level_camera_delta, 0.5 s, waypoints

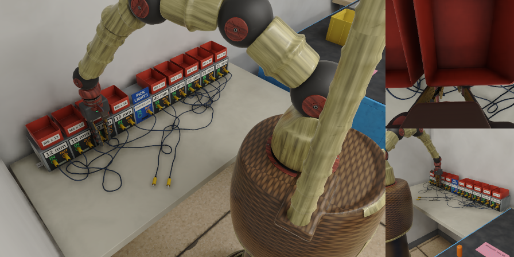R -364 828 859, -1 100 1, 74 0 68, 26. Base. Camera 883, -1 68 74, 100 2 0

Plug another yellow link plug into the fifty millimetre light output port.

R507480492500496500500 B500500500
